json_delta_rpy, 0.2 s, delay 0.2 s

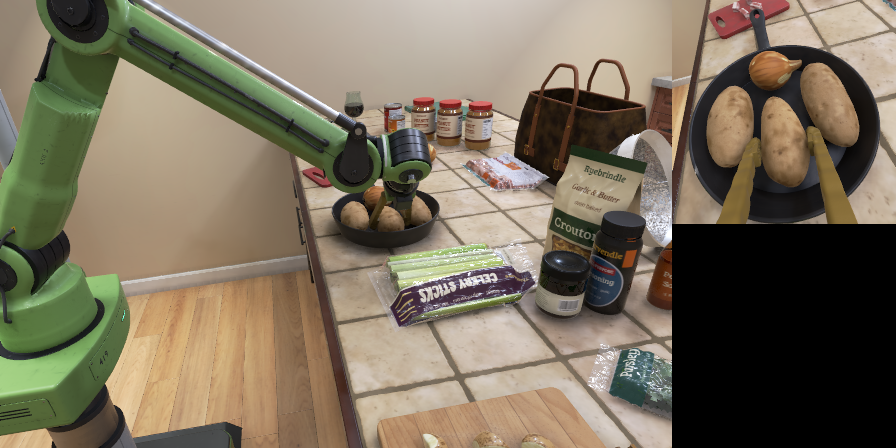R 808 45 40, 2 60 -80, 100 -5 -1, 62. Camera 579 -809 492, 11 88 -46, 98 -16 -8

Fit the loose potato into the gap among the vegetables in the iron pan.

{"arm": {"rotation": {"roll": 0.1, "pitch": 0.2, "yaw": 0.0}, "grip": 0.80}}
